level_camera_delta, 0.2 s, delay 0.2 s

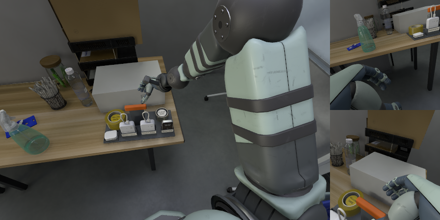R -93 426 437, -59 79 -17, -23 3 97, 62, tips 13 2 104, 17 77 105, 3 76 105, -11 77 102. L -453 593 -59, 51 82 25, 43 1 -90, 35, tips 13 -16 104, 20 -63 105, 5 -63 105, -8 -34 55. Base. Head -26 50. Camera 1431, 0 77 64, 100 0 0

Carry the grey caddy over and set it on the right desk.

R516481490500500500501t500500500i500500500m500501500r500500500 L499500500500500500499t500500500i500499500m500500500r500500500 B500500500
